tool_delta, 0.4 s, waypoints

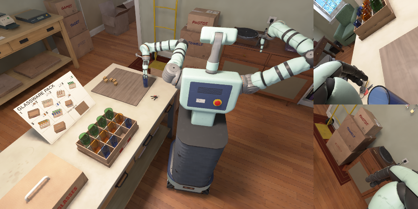R 711 614 1153, 0 100 0, 17 0 99, 81, tips 13 -10 103, 18 89 104, 3 90 105. L -103 854 1185, 0 100 0, -4 0 100, 69, tips 13 1 105, 18 -80 106, 3 -80 105. Base. Camera 1768, -1 71 70, 100 1 0

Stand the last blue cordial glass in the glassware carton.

R500501500 L502502526500500500477t500488500i500512500m500514500 B500500500
